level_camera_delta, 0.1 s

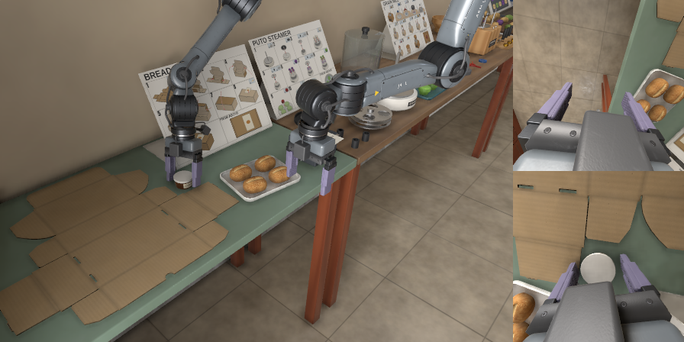R -200 701 1001, -4 96 -27, -90 8 44, 78. L 133 580 832, 0 100 0, -71 0 70, 94. Camera 1520, 1 56 83, 100 -1 0

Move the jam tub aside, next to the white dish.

R501498498499500500500 L500500500
